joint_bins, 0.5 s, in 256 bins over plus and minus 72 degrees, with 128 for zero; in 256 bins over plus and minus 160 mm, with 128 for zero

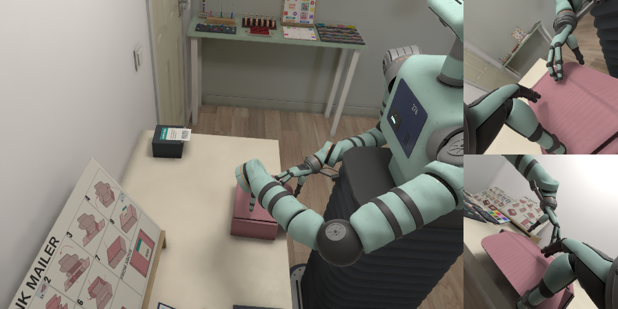R joints -16 15 -35 118 1 -28 30, 331 -43 73, 41 39 -82, 82 24 52, 81, tips 12 -10 103, 18 89 104, 4 90 106. L joints 58 35 -66 84 106 -63 -26, 445 21 110, -1 0 -100, 3 100 0, 81, tips 13 11 103, 18 -89 104, 4 -90 105. Torso joints 340. Base. Camera 521 780 907, 0 -77 -64, -100 -5 6

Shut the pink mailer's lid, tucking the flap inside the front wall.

127 121 125 126 123 126 126 255 128 128 128 128 128 128 128 128 128 138 99 135 72 143 117 96 255 128 128 128 128 128 128 128 128 128 128 128 128 128
